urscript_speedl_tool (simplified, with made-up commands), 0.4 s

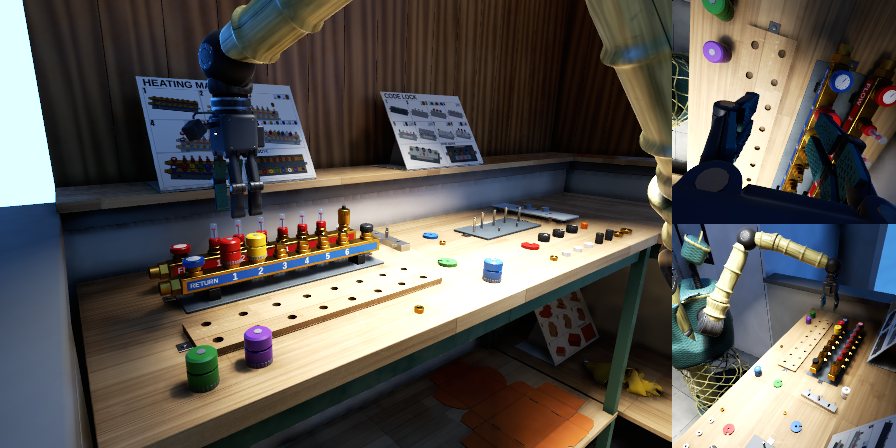R -168 132 664, 1 100 1, -57 0 82, 66. Base. Camera 1218, 0 25 97, 100 0 0

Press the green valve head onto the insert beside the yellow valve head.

speedl(in_tool([0.119, -0.159, 0.099, 0.00, 0.00, 0.00]), a=5)
rq_move(105)
set_base([0.000, 0.000, 0.000])
